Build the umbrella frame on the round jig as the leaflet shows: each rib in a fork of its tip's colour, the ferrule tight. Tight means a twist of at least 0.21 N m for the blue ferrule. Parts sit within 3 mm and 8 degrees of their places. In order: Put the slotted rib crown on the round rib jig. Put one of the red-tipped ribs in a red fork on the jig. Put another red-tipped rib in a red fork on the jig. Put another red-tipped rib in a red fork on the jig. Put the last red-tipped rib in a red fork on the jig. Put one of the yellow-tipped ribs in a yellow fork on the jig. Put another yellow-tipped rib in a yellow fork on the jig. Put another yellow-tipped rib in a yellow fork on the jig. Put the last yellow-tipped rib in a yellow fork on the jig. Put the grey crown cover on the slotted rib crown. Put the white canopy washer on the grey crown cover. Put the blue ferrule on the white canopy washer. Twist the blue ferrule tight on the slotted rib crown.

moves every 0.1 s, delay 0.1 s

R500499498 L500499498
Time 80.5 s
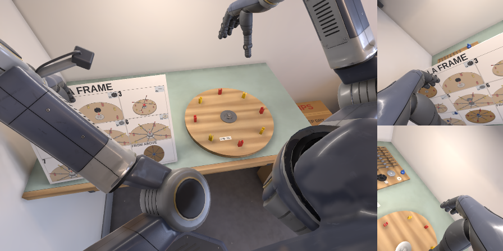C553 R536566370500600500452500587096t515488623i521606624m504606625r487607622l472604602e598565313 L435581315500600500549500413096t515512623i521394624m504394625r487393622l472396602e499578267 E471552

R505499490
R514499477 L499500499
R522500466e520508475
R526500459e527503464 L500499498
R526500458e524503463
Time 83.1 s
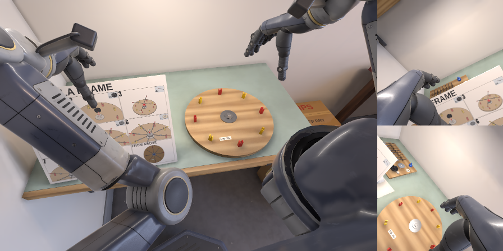C553 R552566346500600500451500587096t515488623i521606624m504606625r487607622l472604602e611569294 L451564330509595531522528407096t515512623i521394624m504394625r487393622l472396602e489585270 E471552

L538480504511519499500e485511503
L541482499509521499500e484512503
L543485494508523500500e481512504
L543487490508523501500e478512504
L539487487508522503500e471512506
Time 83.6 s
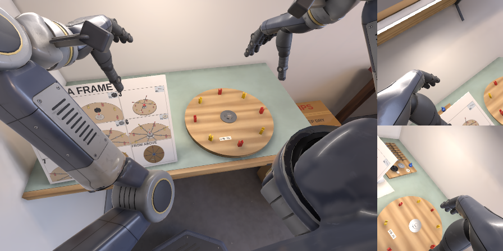C553 R552566346500600500451500587096t515488623i521606624m504606625r487607622l472604602e611569294 L471555331521589540491543410096t515512623i521394624m504394625r487393622l472396602e482590272 E471552

L531487486508518505500e465509508
L520489489508512507500e461506508
L513493491507507508500e458503507
L511500492505506509500e457502505
L512509492502506509500e457502503
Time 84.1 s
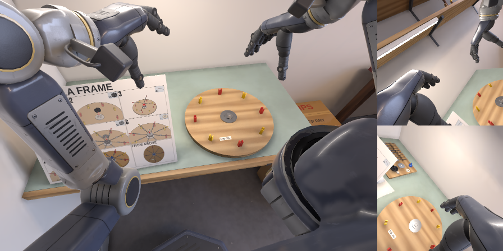C553 R552566346500600500451500587096t515488623i521606624m504606625r487607622l472604602e611569294 L487550326521586547459551424096t515512623i521394624m504394625r487393622l472396602e458595276 E471552

L511517492499506508500e457501500
L509524491496506508500e459501497
L507530490494506508500e461500495
L505534489493505507500e463501493
L502537488491504506500e465501491
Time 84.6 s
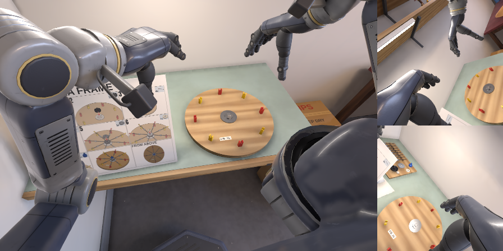C553 R552566346500600500451500587096t515488623i521606624m504606625r487607622l472604602e611569294 L492562322511591540443539427096t515512623i521394624m504394625r487393622l472396602e436595274 E471552

L500538487489504505500e468501489
L498538487488503505500e471499489
L496537486489502504500e473500488
L495534485489501504500e476498490
L495531485489501503500e479499490
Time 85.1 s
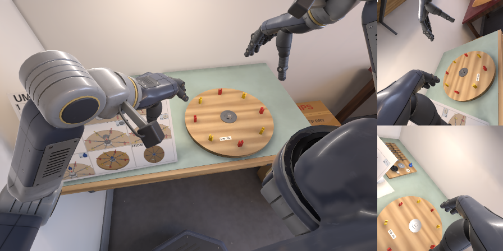C553 R552567346500600500451500587096t515488623i521606624m504606625r487607622l472604602e611569294 L492582315505597522437520425096t515512623i521394624m504394625r487393622l472396602e423595269 E471552

L494527487490501502500e484498491
L494524487491500502500e486500491
L495519489492499501500e489499493
L496514491494500501500e491499495
L497509493496500501500e494499497
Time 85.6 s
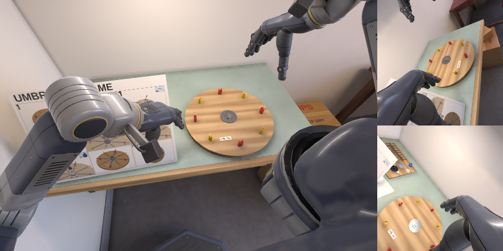C553 R552566346500600500451500587096t515488623i521606624m504606625r487607622l472604602e611569294 L489597308501600504436503423096t515512623i521394624m504394625r487393622l472396602e414595264 E471552

L498505496e497500498
hold
hold
L500499498
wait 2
L499499497
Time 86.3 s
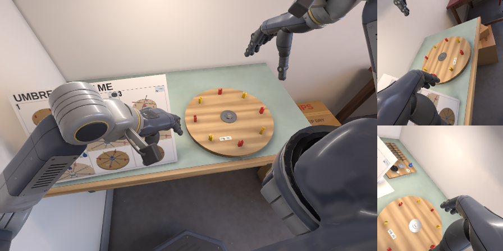C553 R552566347500600500451500587096t515488623i521606624m504606625r487607622l472604602e611569294 L488599306500600500436500423096t515512623i521394624m504394625r487393622l472396602e413594263 E471552

hold
L500499498
hold
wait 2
L500500498
L502504498501501500500e498499499
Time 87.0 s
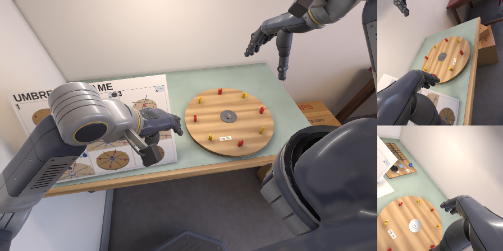C553 R552566346500600500451500587096t515488623i521606624m504606625r487607622l472604602e611569294 L488599306500600500436500423096t515512623i521394624m504394625r487393622l472396602e413594263 E471552

L506509498502502501500e497498499
L509513498502503502500e497497500
L511518497503503502500e496496499
L513523495504504502500e494495498
L515528492504506502500e493495498
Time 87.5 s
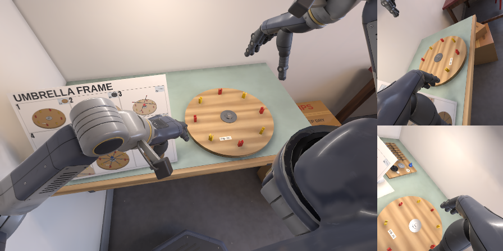C553 R552566347500600500451500587096t515488623i521606624m504606625r487607622l472604602e611569294 L494608305496600505432501427096t515512623i521394624m504394625r487393622l472396602e411592263 E471552

L516532488504508502500e493494498
L515535484504509502500e493494497
L514538479503510501500e492495496
L512540474501511501500e493493498
L510540469500512500500e492492498
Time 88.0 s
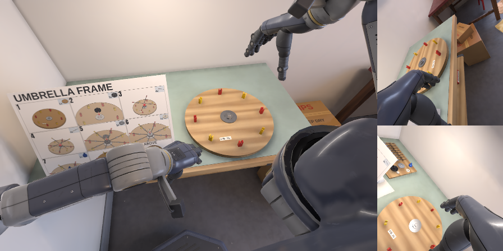C553 R552566347500600500451500587096t515488623i521606624m504606625r487607622l472604602e611569294 L501626297494599511421502438096t515512623i521394624m504394625r487393622l472396602e408590262 E471552

L507539465499513500500e492492498
L504538462498513499500e493493497
L502534460496512499500e494493498
L499530460495510498500e496494498
L497526462495509498500e496494499
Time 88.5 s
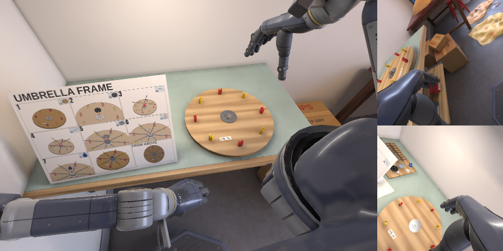C553 R552566347500600500451500587096t515488623i521606624m504606625r487607622l472604602e611569294 L504646278497600508409500458096t515512623i521394624m504394625r487393622l472396602e404586261 E471552

L496521466495508499500e497495500
L496515472496507499500e498495500
L497510478497505499500e498496500
L498506486498503499500e499497500
L499503493
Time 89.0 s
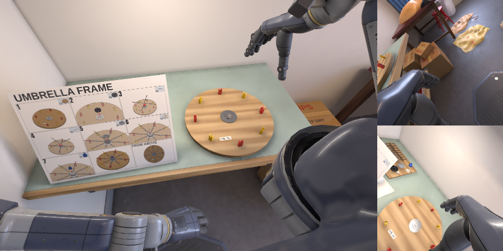C553 R552566347500600500451500587096t515488623i521606624m504606625r487607622l472604602e611569294 L503656263500600501405500470096t515512623i521394624m504394625r487393622l472396602e402584260 E471552

L499501498499500500500
hold
hold
L500499499
hold
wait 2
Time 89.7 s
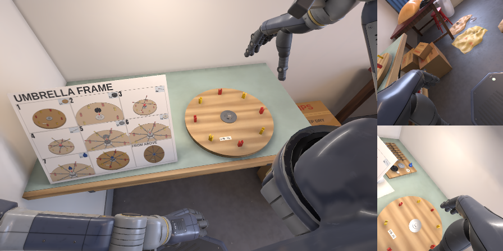C553 R552567347500600500451500587096t515488623i521606624m504606625r487607622l472604602e611569294 L503656262500600499404500470096t515512623i521394624m504394625r487393622l472396602e402584261 E471552

L500500500
hold
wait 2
R500497498 L499497499
R500492499e500492500 L499492499e500493500
R499485499e500485500 L500486499e500486500
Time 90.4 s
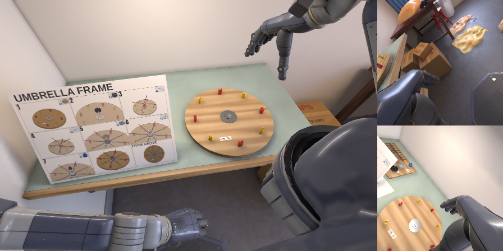C553 R552566347500600500451500587096t515488623i521606624m504606625r487607622l472604602e612569294 L502655262500600499404500470096t515512623i521394624m504394625r487393622l472396602e402583261 E471552

R499479498e500480501 L500480498e501480500
R500475498e499477502 L500476498e500476501
R500472498e499475502 L500473499e500474501
R499473499e500475502 L500474499e500475501
R499477499e500477501 L499477499e500477500
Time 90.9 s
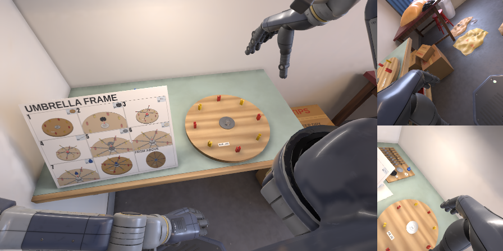C553 R552565347500600500452500587096t515488623i521606624m504606625r487607622l472604602e611568294 L503654262500600500405500470096t515512623i521394624m504394625r487393622l472396602e402582261 E471552

R499479499e500479500 L499479499e500479500
R500479498e500480500 L500480499e500480500
R500479498e500481500 L500480498e501479501
R500479498e500480500 L500479498e500479501
R499480498e500481501 L500480499e500480500
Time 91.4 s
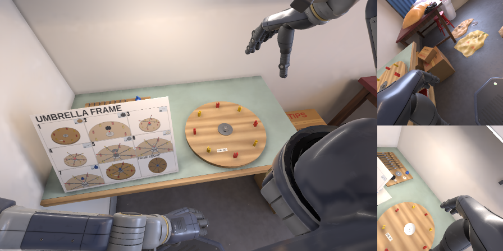C553 R552564347500600500451500587096t515488623i521606624m504606625r487607622l472604602e611568294 L503654262500600499404500470096t515512623i521394624m504394625r487393622l472396602e402582261 E471552

R499480499e500481500 L500481499e500480500
R499479499e500479500 L499479499e500479500
R500480498e500481500 L499481499e500480500
R500484498e500485499 L500485499e501483499
R500490498e500490498 L500491498e501488499
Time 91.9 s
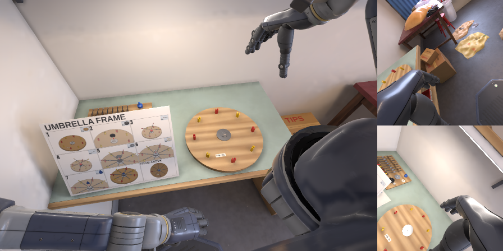C553 R552565347500600500451500587096t515488623i521606624m504606625r487607622l472604602e611569294 L503655262500600499405500470096t515512623i521394624m504394625r487393622l472396602e402583261 E471552

hold
hold
hold
hold
hold
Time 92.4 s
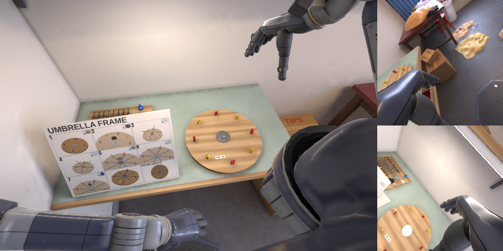C553 R552566347500600500451500587096t515488623i521606624m504606625r487607622l472604602e611569294 L503656262500600499404500470096t515512623i521394624m504394625r487393622l472396602e402584260 E471552

B500500499
B502500493
B505500484
B507499475
B509499467
B512499458
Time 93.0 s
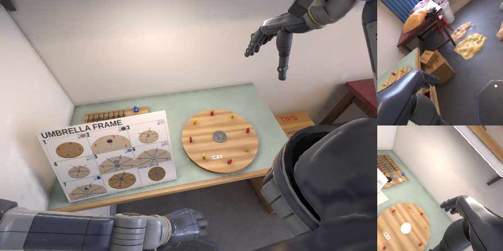C553 R552566347500600500452500587096t515488623i521606624m504606625r487607622l472604602e612569294 L503656262500600500405500470096t515512623i521394624m504394625r487393622l472396602e402583261 E471552

B514498450
B516497443
B518498437
B519498432
B520497427
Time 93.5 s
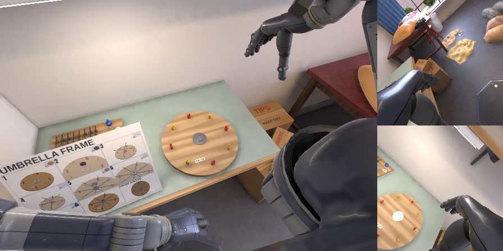C553 R552566347500600500451500587096t515488623i521606624m504606625r487607622l472604602e611569294 L503656262500600499404500470096t515512623i521394624m504394625r487393622l472396602e402583261 E471552

R499499498 B522496423
B522497421
B522497420
B523496419
B523496420
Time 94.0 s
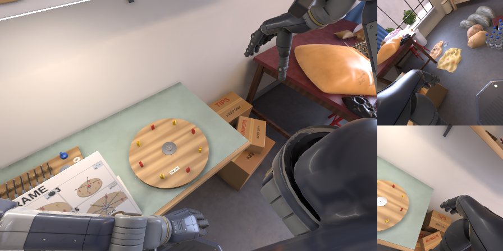C553 R552567347500600500452500587096t515488623i521606624m504606625r487607622l472604602e612569293 L503656262500600499404500470096t515512623i521394624m504394625r487393622l472396602e402583260 E471552

B522497422
B521497424
B520497428
B518497433
B517498439
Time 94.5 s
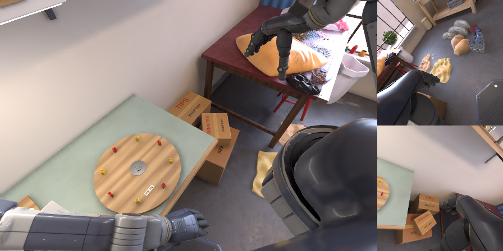C553 R552566346500600500451500587096t515488623i521606624m504606625r487607622l472604602e613569292 L503656262500600499404500470096t515512623i521394624m504394625r487393622l472396602e403584264 E471552

B515498445
B513499452
B511499460
B509499469
B507499478
